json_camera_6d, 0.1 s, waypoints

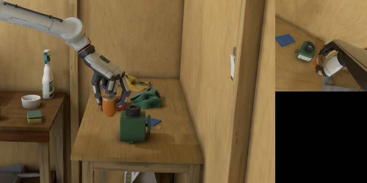R -104 37 1711, -3 95 30, 97 10 -21, 48, tips 21 33 176, 34 102 178, 9 102 177, -15 61 79, -31 60 72. Camera 726, 3 -95 -30
{"arm": {"position": [-0.104, 0.037, 1.711], "rotation": [0.227, -0.287, 0.930, 0.973, 0.095, -0.209], "gripper": 0.048, "thumb": [0.021, 0.033, 0.176], "index": [0.034, 0.102, 0.178], "middle": [0.009, 0.102, 0.177], "ring": [-0.015, 0.061, 0.079], "little": [-0.031, 0.060, 0.072]}}

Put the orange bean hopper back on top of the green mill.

{"arm": {"position": [-0.081, 0.008, 1.716], "rotation": [0.157, -0.296, 0.942, 0.987, 0.075, -0.141], "gripper": 0.035, "thumb": [0.025, 0.074, 0.163], "index": [0.032, 0.079, 0.172], "middle": [0.008, 0.081, 0.170], "ring": [-0.015, 0.062, 0.079], "little": [-0.030, 0.059, 0.072]}}
